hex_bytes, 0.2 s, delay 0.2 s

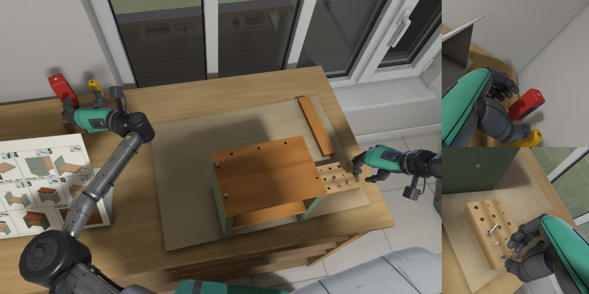R 415 788 363, 0 100 -1, -74 0 67, 16, tips 15 32 124, 24 63 126, 6 63 125, -9 40 66, -21 39 59. L -371 647 529, -46 24 86, 88 0 47, 54, tips 15 -12 124, 21 -81 126, 4 -82 126, -13 -82 122, -28 -84 110. Base. Camera 880, 1 87 50, 100 -1 0

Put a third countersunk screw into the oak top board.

7FC8048C6800800800D608008008008008008008008008008008008008008008008008008008008008006FE800800800800800800800800800800800800800800800800800800
